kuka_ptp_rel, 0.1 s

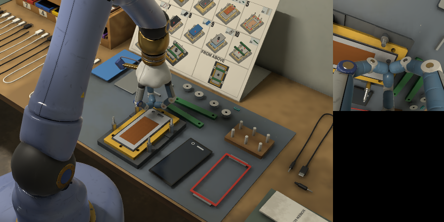R joints -7 27 7 111 -4 42 26, 478 95 48, 0 0 -100, 99 -16 0, 3, tips 0 -9 132, 9 5 133, -9 5 133. Torso joints 474. Base. Camera -268 -530 865, 60 47 -65, 63 -78 2

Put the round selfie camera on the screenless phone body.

PTP_REL {A1 -0.10, A2 0.74, A3 -0.12, A4 0.19, A5 -0.12, A6 -0.91, A7 0.10}
GRIP(0.1)
